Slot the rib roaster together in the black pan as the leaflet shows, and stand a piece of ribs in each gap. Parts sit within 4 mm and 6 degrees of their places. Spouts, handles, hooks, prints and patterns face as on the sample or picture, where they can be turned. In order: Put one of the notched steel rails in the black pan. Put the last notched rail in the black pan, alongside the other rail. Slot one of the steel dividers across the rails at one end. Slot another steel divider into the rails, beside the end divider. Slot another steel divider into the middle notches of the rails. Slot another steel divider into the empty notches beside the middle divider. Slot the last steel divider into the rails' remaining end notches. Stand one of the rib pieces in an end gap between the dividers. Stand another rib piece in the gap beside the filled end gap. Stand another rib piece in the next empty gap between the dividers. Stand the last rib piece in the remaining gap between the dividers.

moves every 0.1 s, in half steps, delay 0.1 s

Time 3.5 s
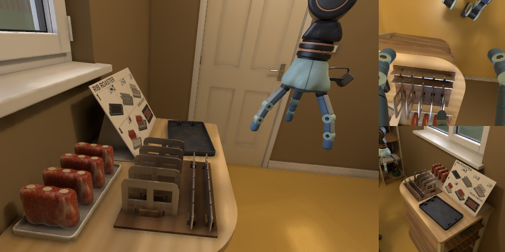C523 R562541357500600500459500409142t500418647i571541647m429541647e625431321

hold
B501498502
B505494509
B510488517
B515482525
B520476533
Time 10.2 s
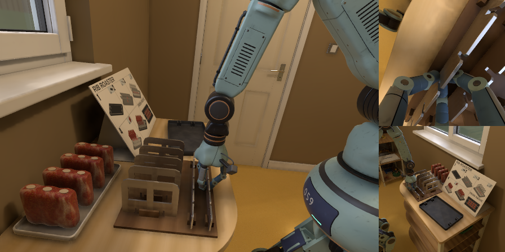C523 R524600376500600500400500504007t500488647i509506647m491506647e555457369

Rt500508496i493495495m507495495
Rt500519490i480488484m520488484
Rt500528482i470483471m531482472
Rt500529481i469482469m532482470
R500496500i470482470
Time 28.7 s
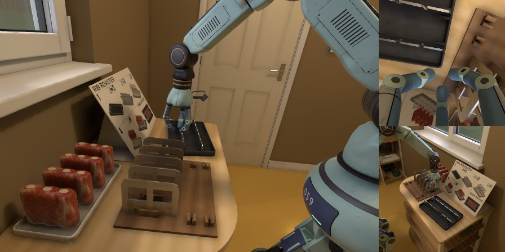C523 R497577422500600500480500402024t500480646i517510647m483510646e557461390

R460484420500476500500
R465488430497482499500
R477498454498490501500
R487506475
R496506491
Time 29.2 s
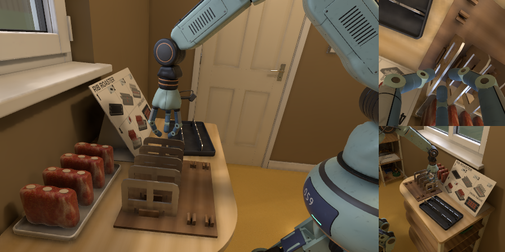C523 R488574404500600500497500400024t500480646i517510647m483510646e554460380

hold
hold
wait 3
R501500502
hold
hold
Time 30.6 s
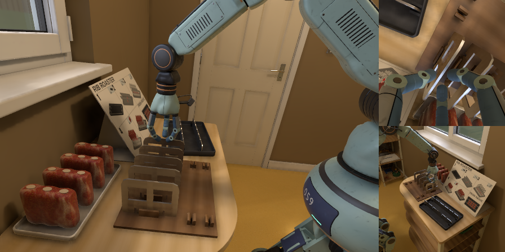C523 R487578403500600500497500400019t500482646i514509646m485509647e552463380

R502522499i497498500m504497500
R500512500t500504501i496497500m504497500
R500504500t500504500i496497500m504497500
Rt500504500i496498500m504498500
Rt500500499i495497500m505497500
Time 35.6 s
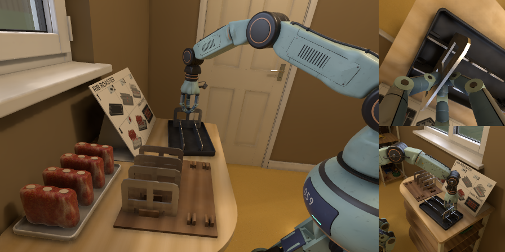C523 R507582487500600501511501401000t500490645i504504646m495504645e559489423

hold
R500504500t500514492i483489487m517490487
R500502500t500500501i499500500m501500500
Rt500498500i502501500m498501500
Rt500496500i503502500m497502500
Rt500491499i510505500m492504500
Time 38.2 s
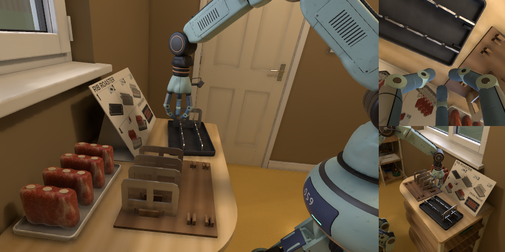C523 R496568431500600501500501400024t500480647i517510646m483510647e558461393

R478508397497504499500
R475510396
R478512397498502501500
R478512403
R480512411
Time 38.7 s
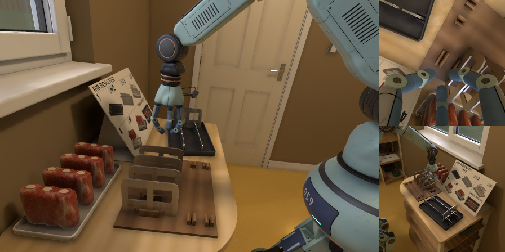C523 R489571403500600500497500400024t500480647i517510646m483510647e556458380

R485514429
R491516455
R496512482498502501500
R500504496
hold
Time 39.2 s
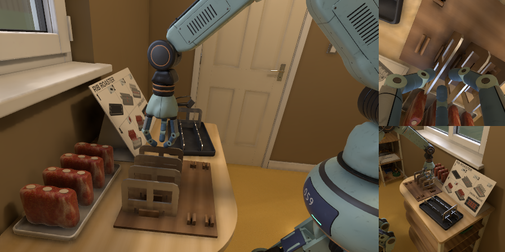C523 R486575390500600500496500400024t500480647i517510646m483510647e553459373

hold
hold
R500510500
R500520500t500505500i497498501m504497500
R498528501
R498530501t500506500i497498500m505497500
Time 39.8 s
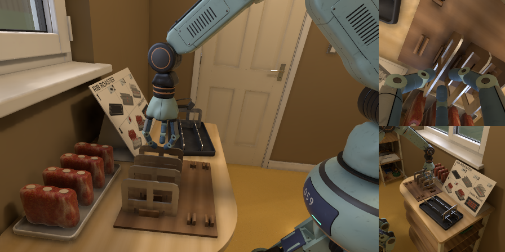C523 R486577389500600499496499400023t500481647i517510646m483510647e552460374

R500528500t500506500i495497500m505497500
R502520499t500505500i495497500m505498500
R502512499t500506500m505497500
Rt500501500i495497500m505497500
Ri495497499m501499499
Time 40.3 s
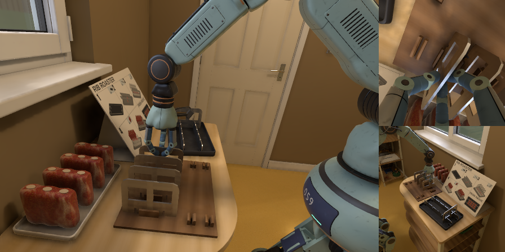C523 R486583390500600499496499400008t500489647i511507647m490506647e550463374

Rt500507497i493495496m507495496
Rt500519489i482489486m520488485
Rt500529481i472483475m530482474
Rt500530479i471481472m531480470
Ri471481472
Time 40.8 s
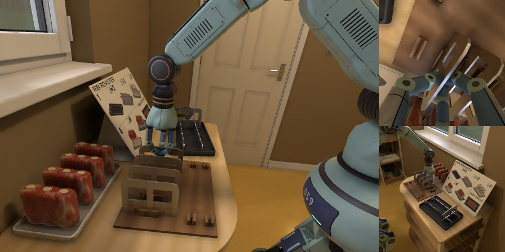C523 R486583390500600499496499400000t500491646i506505645m495505645e550463374

hold
R500496500
R500482500
R500468500
R501464502
R501464511
R507472532500498500500
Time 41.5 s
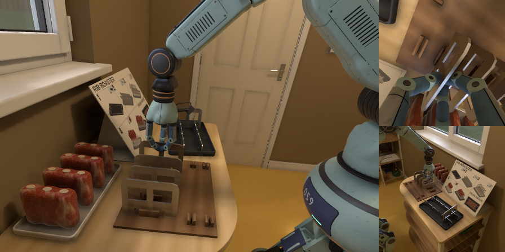C523 R486578390500600500496500400000t500491646i505505645m495505645e552461374

R514478555
R522478579
R525478595502498499500
R526478601
R526480601500496500500
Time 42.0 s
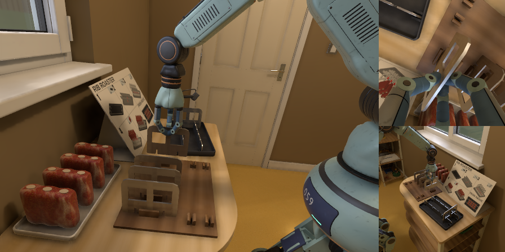C523 R491572406500600500497500400000t500491646i505505645m495505645e556458381

R526482601500494500500
R526482601502492499500
R526486597502490499500
R524492593500488500500
R523496596500490500500
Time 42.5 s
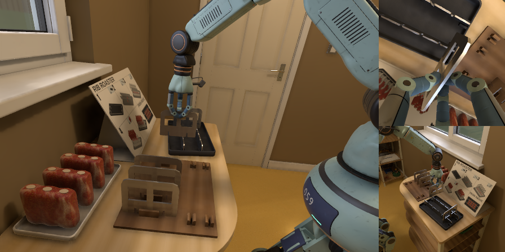C523 R498567434500600500504500400000t500491646i505505645m495505645e560459393

R523498600502494499500
R525498604502496499500
R525498599
R524500593
R520504580500498500500
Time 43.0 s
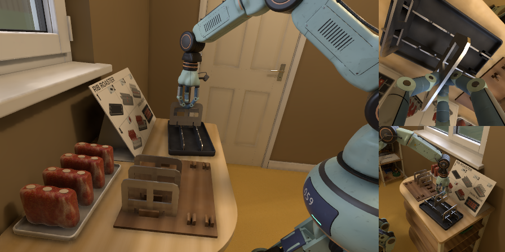C523 R505567462500600499510499400000t500491646i505505645m495505645e561467407

R513508554
R508510530
R504506512503500501500
hold
hold
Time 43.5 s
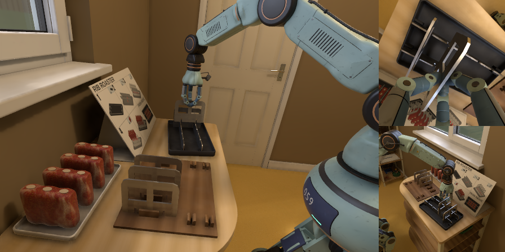C523 R509569475500600499511499401000t500491646i505505645m496505645e562474415

hold
hold
R497506499502502499500
R497514499
R500520500503502501500
R500524500
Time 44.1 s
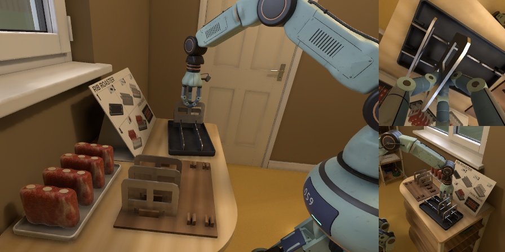C523 R508571475500600501510500400000t500491646i505505645m496505645e561474415

R500524500
R500524500
R500524500
R499524498
R500522500
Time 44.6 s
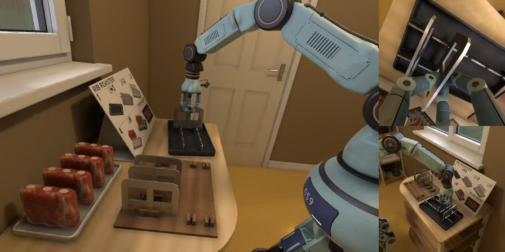C523 R508578475500600501509501400000t500491646i505505645m496505645e560477416

R500522500
hold
R502502499
hold
hold
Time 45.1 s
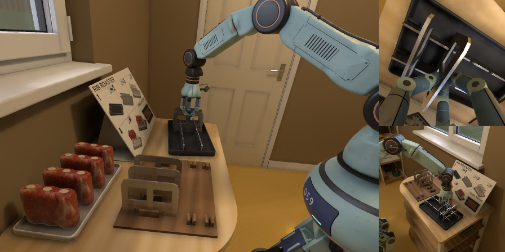C523 R508582475500600502509502400000t500491646i505505645m496505645e559479416

R500502500t500522486i477485480m524484479
Rt500508496i491494494m509494494
Rt500499500i501500500m499500500
Rt500497500i503501500m497501500
Rt500495500i504502500m496502500
Rt500490499i508504500m491504500
Rt500490499i509504501m490504501
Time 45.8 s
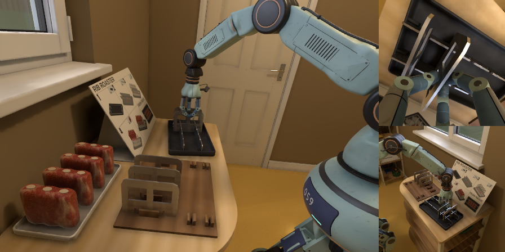C523 R508582475500600501509501400006t500487647i508506645m493506646e559479416

Rt500495500
hold
hold
R500496500m499500500
R500482500
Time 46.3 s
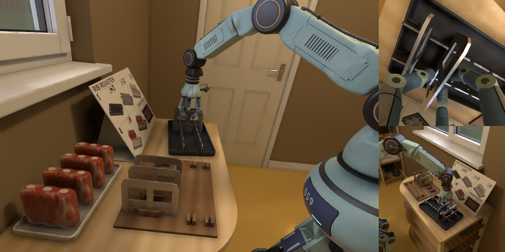C523 R508582475500600501509501400024t500480647i517510646m483510647e559479416

R500468500
R499462498
R497466495
R495474476
R491484451
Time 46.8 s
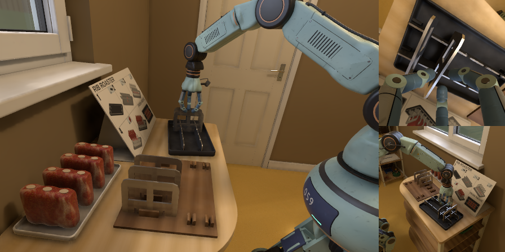C523 R508575474500600502509502400024t500480647i517510646m483510646e561475415

R487486424499502498500
R484488405
R482490397500502500500
R480490394498502501500
R480490394498502501500
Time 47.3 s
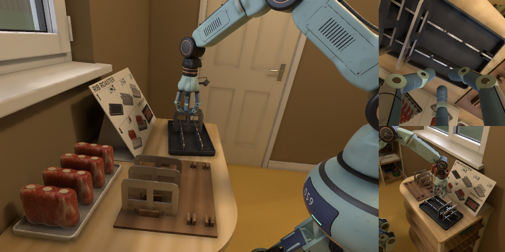C523 R504571453500600502508502400024t500480647i517510646m483510646e560465402

R481492395497504499500
R481494395497508499500
R479498396497512499500
R476500398498510501500
R473504397498506501500
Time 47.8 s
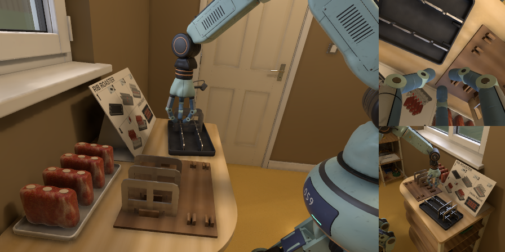C523 R499569424500600501501501400024t500480647i517510646m483510646e560457388

R474506394497504499500
R474508394
R473508397498502501500
R474510399
R474512403498502501500
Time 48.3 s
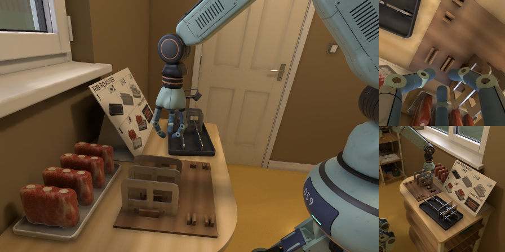C523 R491571395500600500498500400024t500480647i517510646m483510646e557456375

R477512418
R486512445
R494512470
R496508488
hold
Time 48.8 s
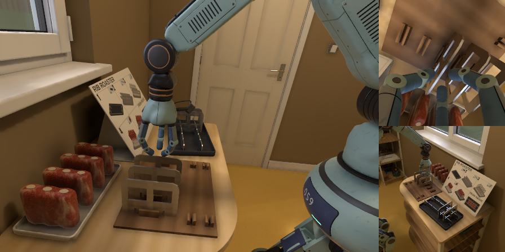C523 R486574376500600500497500400024t500480647i517510646m483510646e554458367

hold
hold
R501510502
R500520500t500505500i497498500m504497500
R500526500
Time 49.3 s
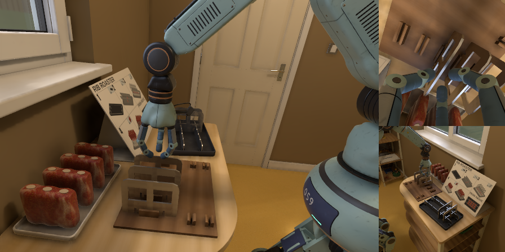C523 R486576376500600499497499400024t500480647i517510646m483510646e553459367

R500530500t500505500i497498500
R500528500t500505500i496498500m504498500
R502522499t500505500i496498500m504498500
R502512499t500505500i496498500m504498500
R500504500t500505500i496497500m505497500
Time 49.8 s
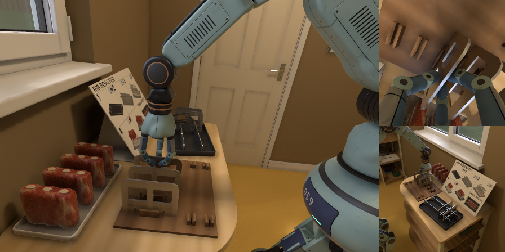C523 R486583376500600499497499400010t500488647i512507646m488507647e550462368

Rt500500499i496497500m500499500
Rt500499499i496497500
Ri495497499m499500499
Ri495496500
Rt500505498i494496497m507496497
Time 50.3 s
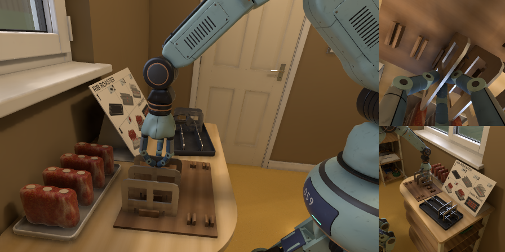C523 R486583376500600499497499400007t500487647i507505647m489506647e550462368

Rt500516491i482488486m520489487
Rt500526484i472483473m530483475
R500496500t500528481i470481469m531482471
R500482500
R500470500m529483473
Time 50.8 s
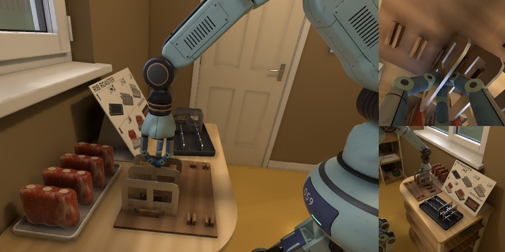C523 R486583376500600499497499400000t500490646i504504645m494504644e550462368

R501466502
R501466506
R505472524
R512478546
R520480571
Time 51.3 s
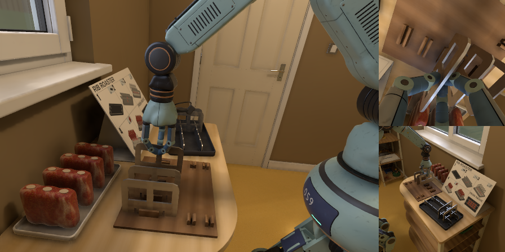C523 R487575379500600499497499400000t500490645i504504645m494504644e553458368

R525480586
R527480594502498499500
R525482595502496499500
R527482598
R526484592500496500500
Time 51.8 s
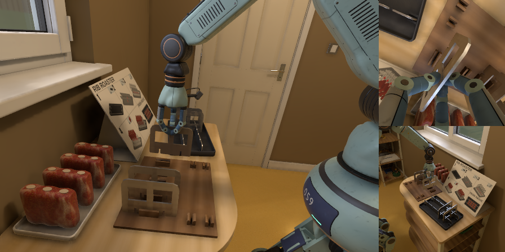C523 R494570404500600499498499400000t500490645i504504645m494504644e558455378

R522486583502490499500
R521490572502486499500
R521492577502490499500
R524494589502492499500
R526496597
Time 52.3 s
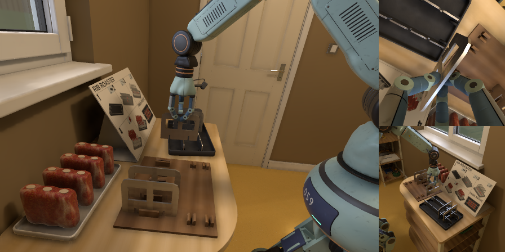C523 R500567427500600500507500400000t500490645i504504645m494504644e561456388

R526496597500498500500
R526498597500498500500
R525498595
R522500585503498501500
R520504571
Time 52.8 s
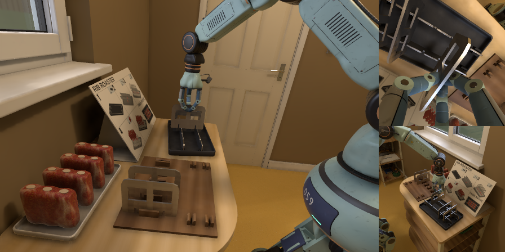C523 R507567453500600499509499400000t500490645i504504645m494504644e562461401

R513506549
R508508525
R502504508
R501500502
hold
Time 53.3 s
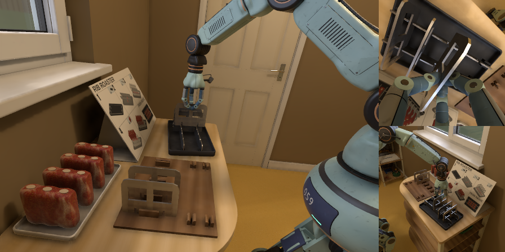C523 R510569462500600500510500401000t500490645i504504645m494504644e563465407

hold
R499508498500498500500
R499516498
R500522500499498498500
R500522500
R500524500
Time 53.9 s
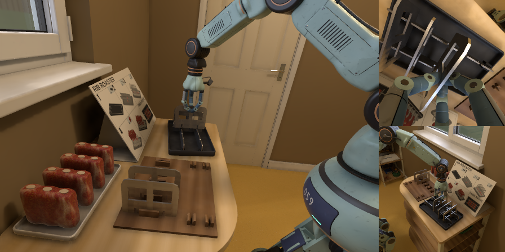C523 R510572462501600500511500401000t500490645i504504645m494504644e562467408

R500524500
R499524498
R499524498
R500524500
R500520500
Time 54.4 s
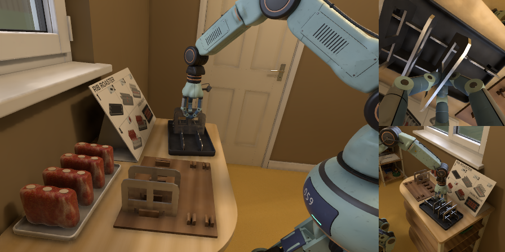C523 R510580462501600500511500401000t500490645i504504645m494504644e560471410

R500510500
R500502500
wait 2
R500502500t500514492i483489487m516490488
Rt500500501i499500500m501500500
Rt500498500i502501500m498501500
Rt500496500i503502500m497502500
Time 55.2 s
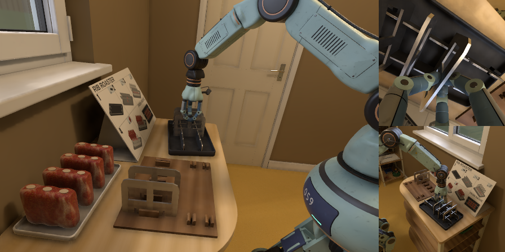C523 R510582462501600500511500401000t500489646i505504646m494504644e559472410

Rt500492499i510505500m493503500
Rt500490500i510504500m493504501
Rt500494501m493503502
Rt500499501i505502501
R500490500m497501501
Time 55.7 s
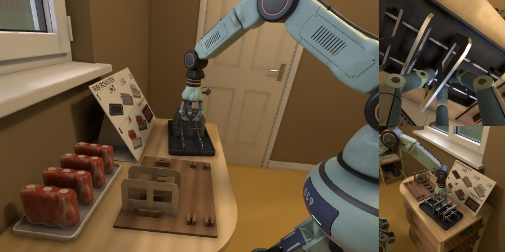C523 R510583462501600500511500401020t500479646i514509646m486509646e559472410

R500476500t500501500
R500466500i501500500
R500464500
R498470487
R492476470
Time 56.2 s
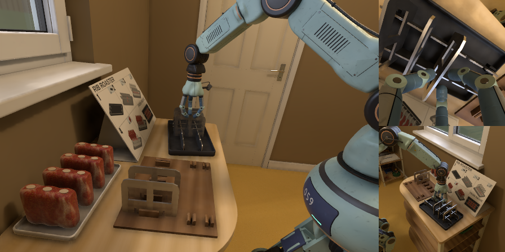C523 R510576462501600500512500401023t500480647i517510647m483510647e561469409

R487484448
R482484424
R478484408500502500500
R479486401
R478488402500502500500
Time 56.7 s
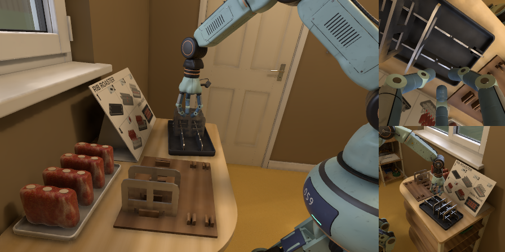C523 R506571446501600500511500401023t500480647i517510647m483510647e561461399

R477486400
R478488402498504501500
R478490403498508501500
R479494410497510499500
R480500416498512501500
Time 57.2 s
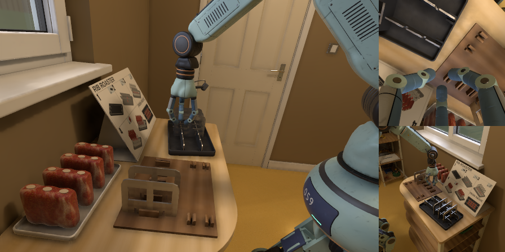C523 R500568418500600501507501400023t500480647i517510647m483510647e561454385

R478506415498512501500
R478508411498508501500
R477508404498504501500
R477510400
R476512398500502500500
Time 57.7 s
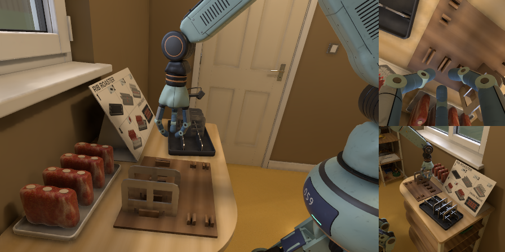C523 R493569394500600500498500400023t500480647i517510647m483510647e559454374

R475512401
R476512407498502501500
R479514414
R486514436
R490514462
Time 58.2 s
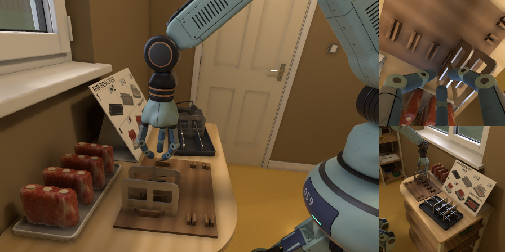C523 R487572367500600500497500400023t500480647i517510647m483510647e555456363

R496510482
R499504494
hold
hold
R501510502
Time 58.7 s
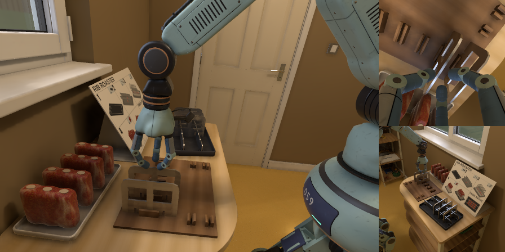C523 R485575362500600499497499400023t500480647i517510647m483510647e553458361

R500520500500502500500t500505500i496498500m504498500
R500526500
R500530500t500505500i496498500m504498500
R500528500t500505500i496497500m505497500
R500522500t500505500i496497500
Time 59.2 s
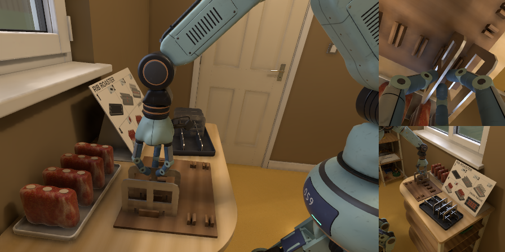C523 R485581362500600499496499400014t500485647i513508647m487508647e551461361

R500512500t500505500i496497500m505497500
Ri495498500m505497500
Rt500500499i499500500m505497500
Rm506496499
Rt500508496i492495495m508495495
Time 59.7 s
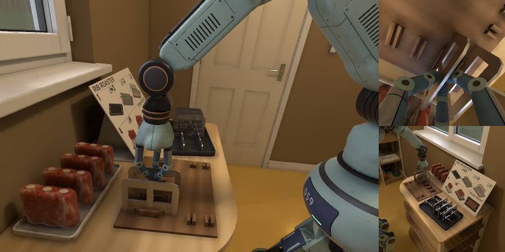C523 R485583362500600500496499400006t500488647i509506647m492505648e550462361

Rt500519490i479487485m520488484
Rt500528482i469482473m529482471
Rt500529480i468481470m531480468
Rm530481470
R500496500t500528481
R500484500
R500470500i470481471
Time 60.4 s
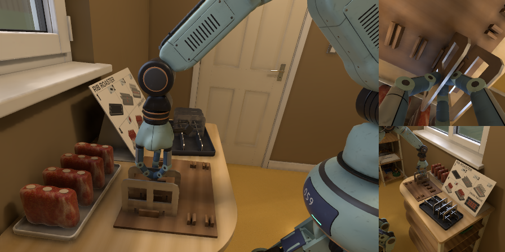C523 R485583362500600500496500400000t500491646i506504645m496504646e550462361

R501464502
R501468506
R507474523
R513480543
R520482566499498498500
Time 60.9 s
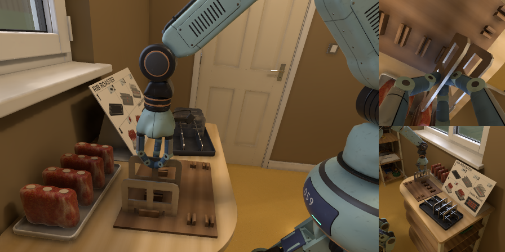C523 R486575364500600500496499400000t500491646i506504645m496504645e553458362

R525482586
R529486593502498499500
R530484595
R529486593500496500500
R530486595500494500500
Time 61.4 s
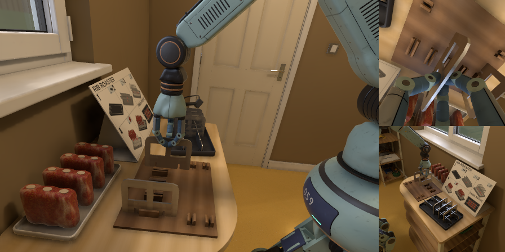C523 R493571387500600499497499400000t500491646i506504645m496504646e558454372

R528488591502490499500
R527488589502486499500
R526490592500488500500
R525492595500494500500
R526494597502496499500
